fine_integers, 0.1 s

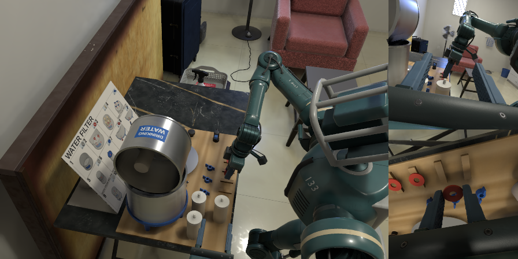R 342 -164 841, 22 1 -98, -2 100 0, 29. L 349 156 984, 1 -98 21, -100 -2 0, 62. Base. Camera 333 682 1836, 12 -72 -69, -98 -20 3
34195,-16412,84087,-220,29245,56,2895,34858,15612,98360,10614,-10478,13149,6223,0,0,0

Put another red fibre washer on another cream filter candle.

34301,-13026,88041,-213,29272,45,16,34890,15641,98338,10619,-10473,13147,6223,8,-12,-1
